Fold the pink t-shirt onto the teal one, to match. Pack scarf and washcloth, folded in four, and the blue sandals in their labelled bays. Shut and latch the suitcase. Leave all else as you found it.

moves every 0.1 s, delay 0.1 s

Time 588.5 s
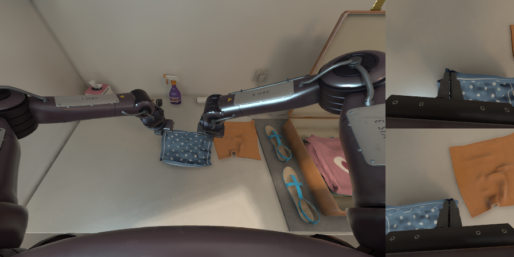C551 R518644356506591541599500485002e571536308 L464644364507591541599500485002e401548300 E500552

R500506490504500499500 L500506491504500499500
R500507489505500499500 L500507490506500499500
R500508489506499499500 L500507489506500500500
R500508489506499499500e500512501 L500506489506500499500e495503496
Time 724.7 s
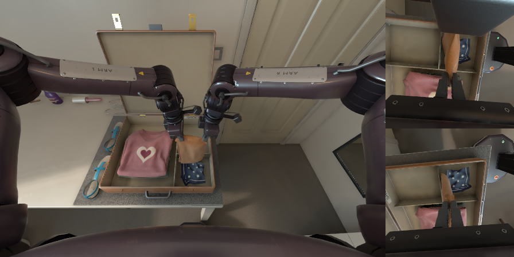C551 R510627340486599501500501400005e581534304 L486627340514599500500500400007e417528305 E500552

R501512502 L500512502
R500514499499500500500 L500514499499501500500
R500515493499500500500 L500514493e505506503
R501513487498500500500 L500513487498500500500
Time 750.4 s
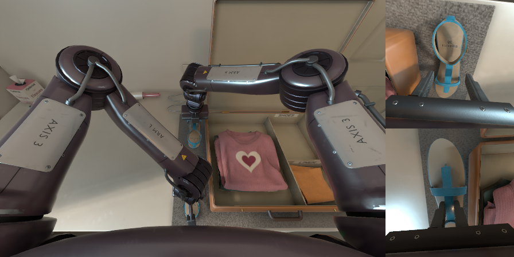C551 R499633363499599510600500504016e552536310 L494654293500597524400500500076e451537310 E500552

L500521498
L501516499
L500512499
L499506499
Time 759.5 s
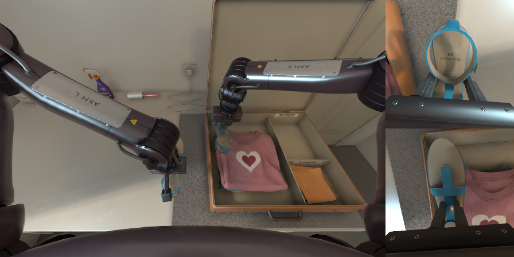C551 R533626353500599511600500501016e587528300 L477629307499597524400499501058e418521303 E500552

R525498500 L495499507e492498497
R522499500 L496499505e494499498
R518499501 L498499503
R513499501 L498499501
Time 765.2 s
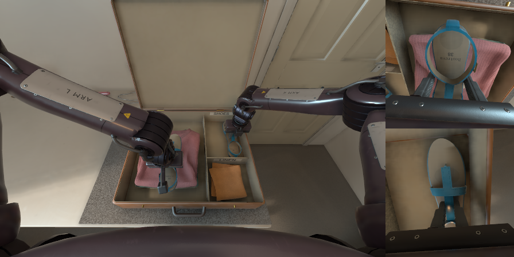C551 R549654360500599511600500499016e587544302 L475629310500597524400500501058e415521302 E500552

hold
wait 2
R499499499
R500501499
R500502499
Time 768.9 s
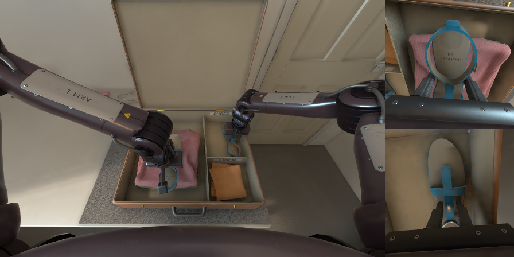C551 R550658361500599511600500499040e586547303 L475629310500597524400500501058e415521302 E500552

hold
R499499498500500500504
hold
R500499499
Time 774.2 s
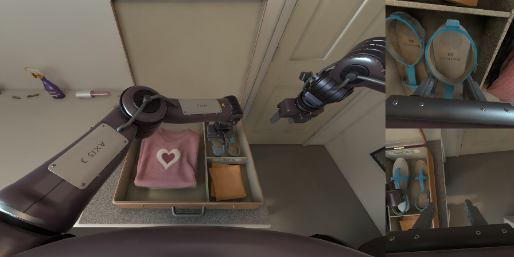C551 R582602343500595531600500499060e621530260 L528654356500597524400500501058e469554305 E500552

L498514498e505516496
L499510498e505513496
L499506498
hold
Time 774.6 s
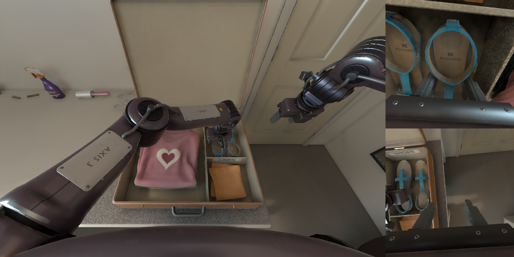C551 R582602343500595531600500499060e621530260 L527659356500597524400500501058e469559304 E500552

hold
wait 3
L497498499
hold
hold
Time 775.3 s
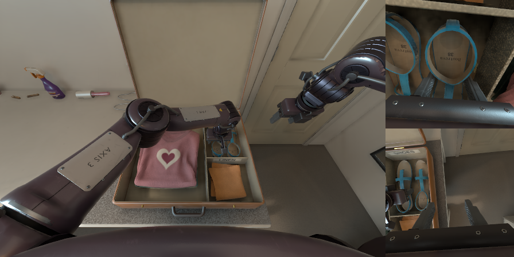C551 R582602343500595531600500499060e621530260 L527659356500597524400500501058e469559304 E500552

hold
L499499498
L499501498
L499502498e503508497
L499501498e501509497
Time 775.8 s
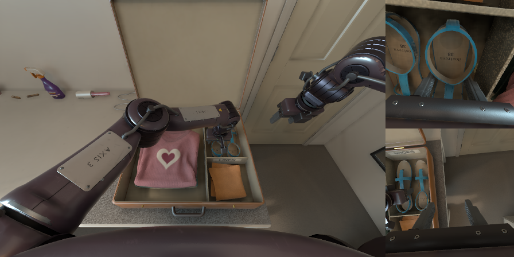C551 R582602343500595531600500499060e621530260 L527660356500597524400500501058e469560304 E500552

L498501499
L498502499
L498502499
L499501499
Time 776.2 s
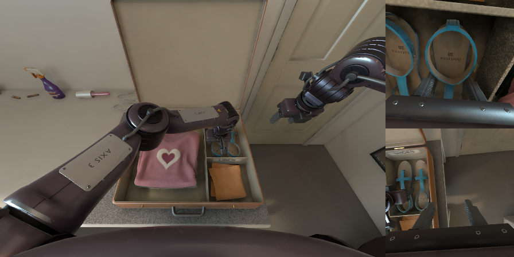C551 R582602343500595531600500499060e621530260 L527661356500597524400500501058e469562304 E500552

L499501498
L499501498
L499501498
L499502498e502509497
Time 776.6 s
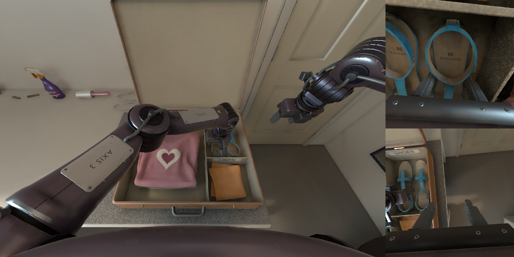C551 R582602343500595531600500499060e621530260 L527662356500597524400500501058e470563303 E500552

L499502499
L498502499
L498498499
hold
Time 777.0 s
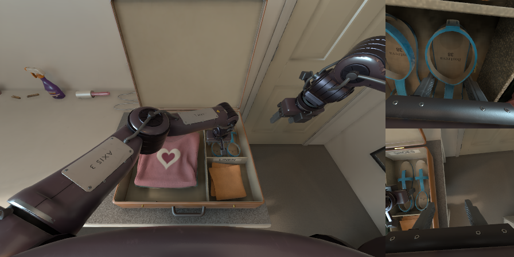C551 R582602343500595531600500499060e621530260 L527662356500597524400500501058e469564304 E500552

hold
hold
hold
hold
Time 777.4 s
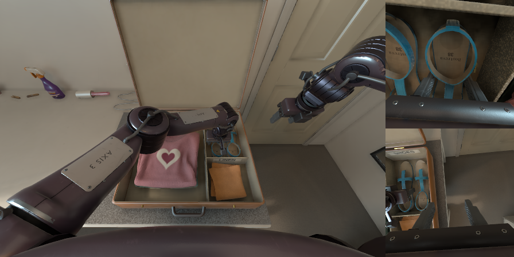C551 R582602343500595531600500499060e621530260 L527662356500597524400500501058e469564303 E500552

hold
hold
hold
hold
hold
L498499498500500500511
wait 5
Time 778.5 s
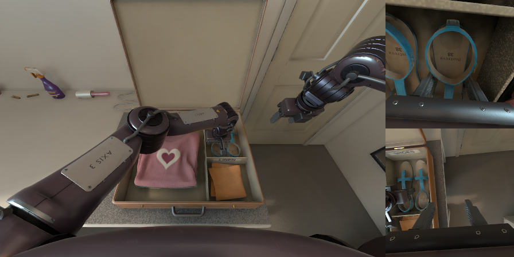C551 R582602343500595531600500499060e621530260 L527662356500597524400500501069e469564303 E500552

hold
hold
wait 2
L499488499
L499477499
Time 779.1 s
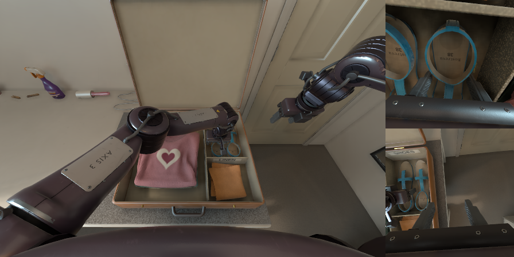C551 R582602343500595531600500499060e621530260 L527661356500597524400500501069e469563304 E500552

L498466499501500499500
L497460498
L497457497
L496459495
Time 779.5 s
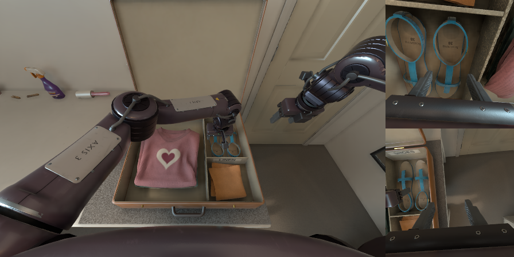C551 R582602343500595531600500499060e621530260 L527644355501597525400501501069e463554308 E500552

L492464494499500500500
L486471494
Re499498502 L477475492499499500500e477481505
L468477490499500500497e471474505
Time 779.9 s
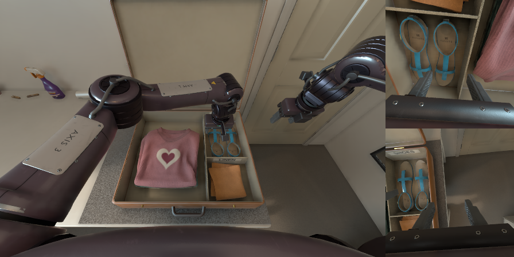C551 R582602343500595531600500499060e621530260 L521631353501597524400501501069e453545310 E500552

L461479488498500500500e465468502
L456482486e462474500
L455485487498500500500e460475496
L455487488e462481494
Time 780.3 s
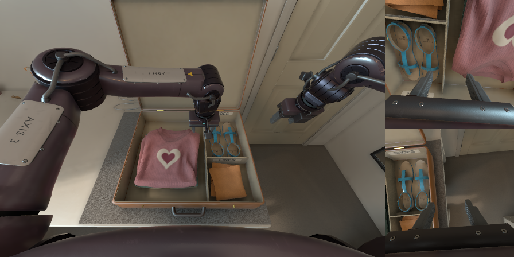C551 R582602343500595531600500499060e621530260 L503623348501597522400501501066e436533310 E500552

L458490490498499500500e466487493
L460493491e470485491
L460494493498499500500e470486489
L460494493498498500497
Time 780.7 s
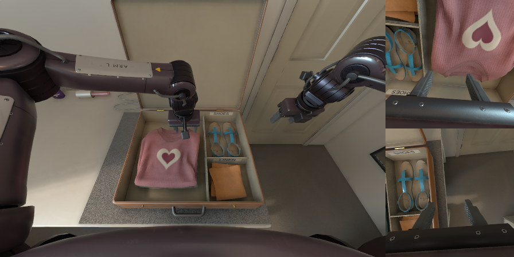C551 R582602343500595531600500499060e622530260 L486620345501598520400501499066e420526306 E500552

L459495494498498500500
L458495496
L458496496499498500500
L458496496498498500500
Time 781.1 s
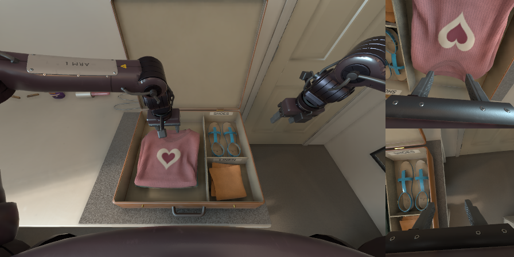C551 R582602343500595531600500499060e622530260 L468617343501598518400501496063e405525299 E500552

L458496497498498501500
L457497497499498501500e474499481
L457498496499498500500e475500480
L458498496498498500497e476502480
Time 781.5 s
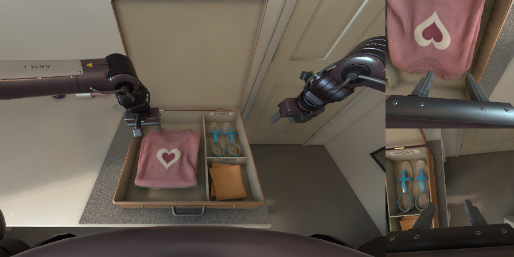C551 R582602343500595531600500499060e622530260 L449616342500599516400501494063e392525290 E500552

L458499496498498500500e478504480
L458499496499498500500e480505479
L458500495499497500500
L459500494498497500500
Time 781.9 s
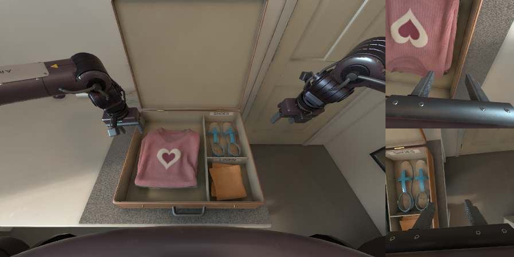C551 R583602343500595531600500499060e622530260 L431616341499599513400501490060e382527280 E500552

L459499494498497500500
L459499494499496500500
L460500494499496500500
L460500494498496500500
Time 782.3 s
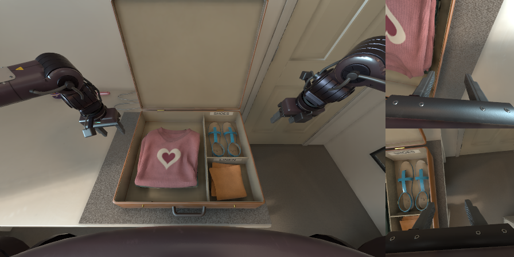C551 R583602343500595531600500499060e622530260 L413616339499599511401501485060e375531270 E500552

L463500495499497500500e493503487
L467500495499497500500
L474499495
L480499496499499501500
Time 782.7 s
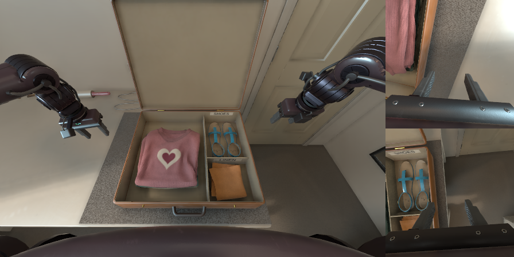C551 R583602343500595531600500499060e622530260 L399617337500600509402501481060e372534264 E500552

L489499498500499501500
hold
hold
hold
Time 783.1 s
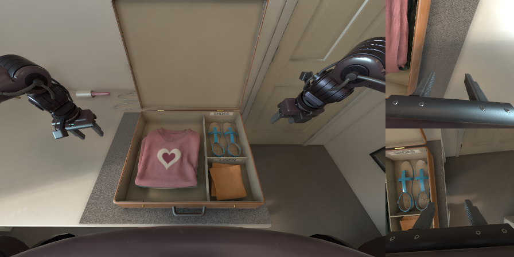C551 R583602343500595531600500499060e622530260 L396617337499600509402501480060e371534263 E500552

hold
hold
L502500499
hold
hold
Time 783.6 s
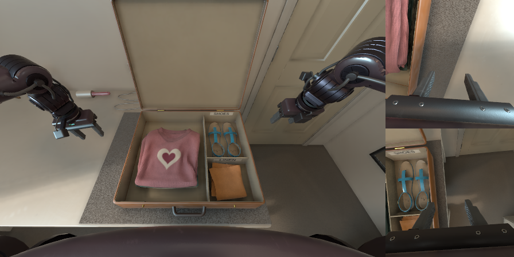C551 R583602343500595531600500499060e622530260 L397617337499600509402500480060e371534263 E500552

hold
E500492
E500474
E500456
E500453
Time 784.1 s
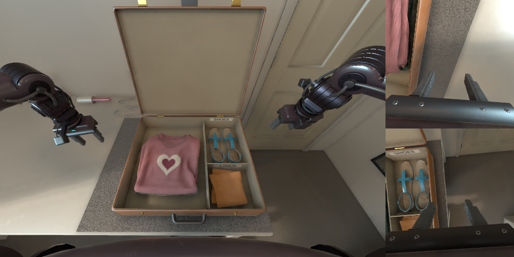C546 R583604342500595531600500499060e622532259 L397618336499600509402500480060e371536262 E500547

hold
hold
hold
hold
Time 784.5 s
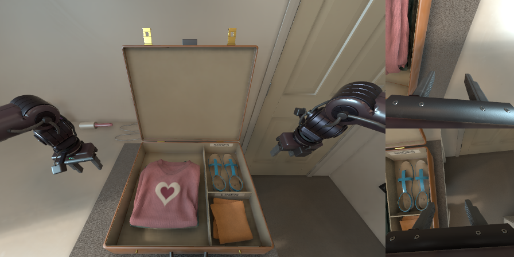C540 R583606340500595531600500499060e622534257 L397621334499600509402500480060e371538260 E500540

hold
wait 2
R495491502502500500500
R488481506504500500503
R482472509506500500500 L500499499
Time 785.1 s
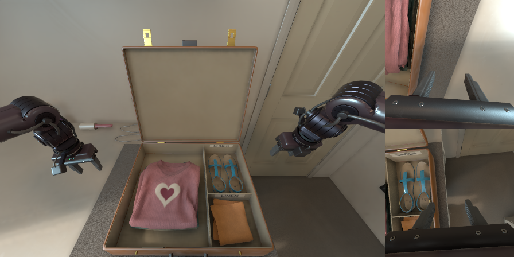C540 R580602342500594534600500499060e621533258 L397621334499600509402500480060e371538260 E500540

R478468511507500500505
R476466513507500500500
R475467513507500500506
R475468513507500500500
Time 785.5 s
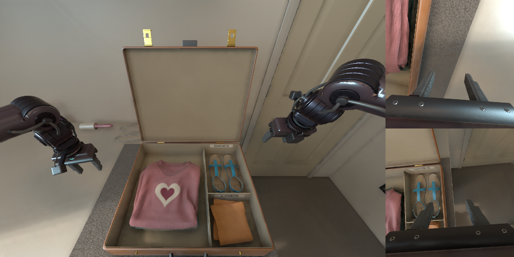C540 R570588348501590543600500499067e618527262 L397621334499600509402500480060e371538260 E500540

R475469514507500500500
R475469514508500500500e485481512
R474469514508500500504
R474470514508500500500e481480512
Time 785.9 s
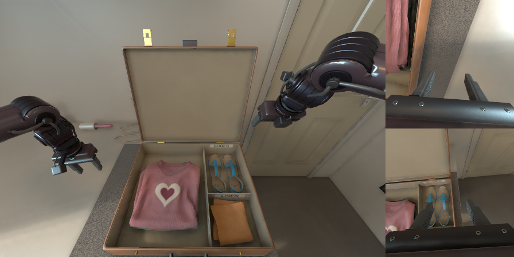C540 R557573355501584554600500499071e612519267 L397621334499600509402500480060e371538260 E500540

R473472515508499500500e480477509
R472473515508499500500e479479509
R471473514509500500503e479483511
R470473514510500501500e478485512
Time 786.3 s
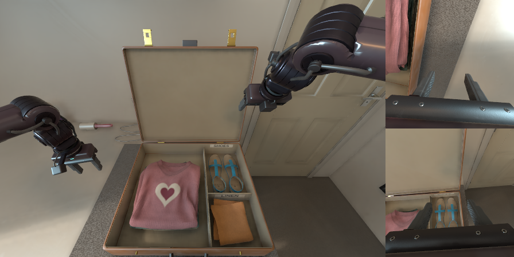C540 R546562361501578563600499499074e603509271 L397620334499600509402500480060e372538260 E500540

R469474515510500501500
R468475515510500500500
R468475516510500500504
R469476516510500500500
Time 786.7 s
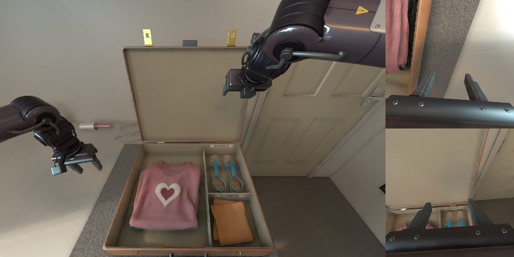C540 R532551369501567574600500499078e593504276 L397621334499600509402500480060e372538260 E500540

R470477517510500500500
R471476518510500500500
R473476520510500500505
R476477522509500500500e472494509
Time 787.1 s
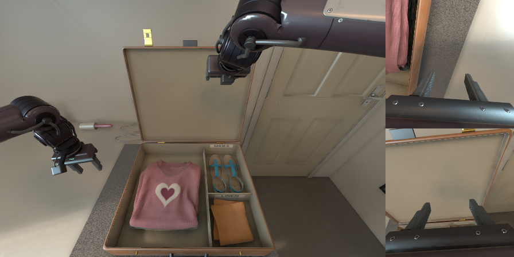C540 R519541378501556583600500499083e581500281 L397621334499600509402500480060e372538260 E500540

R477478524509500500500e471495508
R477477525509499500500
R477478525509499500506
R478479527509500501500
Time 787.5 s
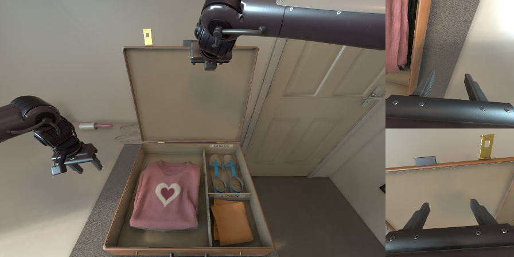C540 R508532389501545589600499499089e569499284 L397621334499600509402500480060e372538260 E500540

R478479528508500501500
R480480526508500500500
R483483523507500500503
R488486519506500500500
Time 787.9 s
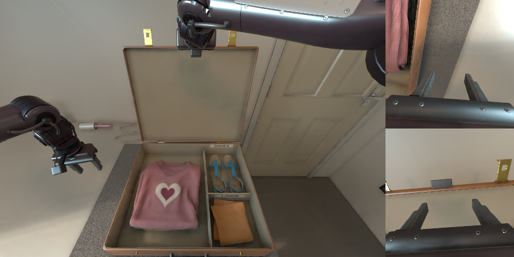C540 R499523402501535594600500499092e556501288 L397621334499600509402500480060e372538260 E500540

R492490514505500500500
R497494507
hold
hold
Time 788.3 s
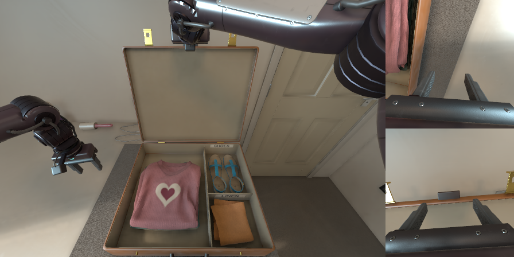C540 R496521406501531595600500499092e552502290 L397621334499600509402500480060e372538260 E500540

hold
R501499498
hold
R502500498
R503500498
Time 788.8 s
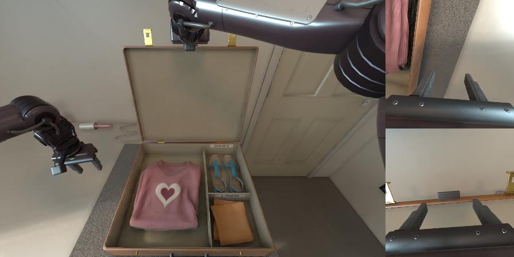C540 R496521406501531595600500499092e552502290 L397621334499600509402501480060e372538260 E500540

hold
hold
hold
R501500502
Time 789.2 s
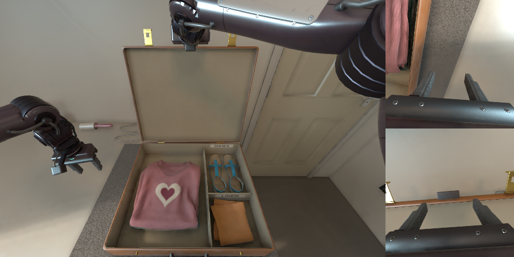C540 R496521406501531595600500499092e552502290 L397621334499600509402500480060e372538260 E500540

R501500506500500500497
R501502510
R501502513
R501502513
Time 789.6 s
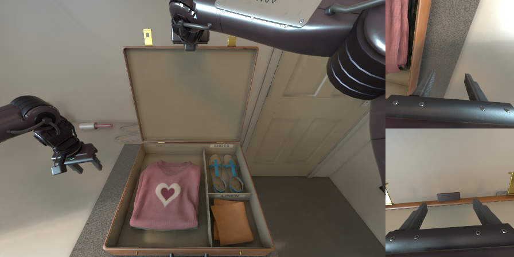C540 R496522410501531595600500499092e549505292 L397621334499600509402501480060e372538260 E500540

R500502513500499501496
R501502513
R502503512500500500497
R502503511
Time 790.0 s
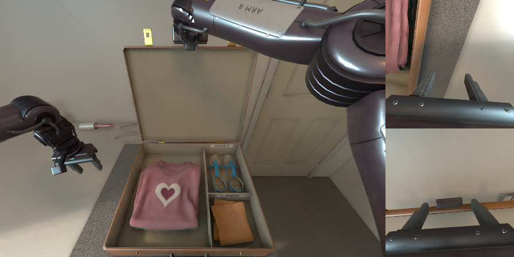C540 R496523417500531595600500500083e545509294 L397621334499600509402500480060e372538260 E500540

R502503510
R502501507
R502501504
R502500501501500500500
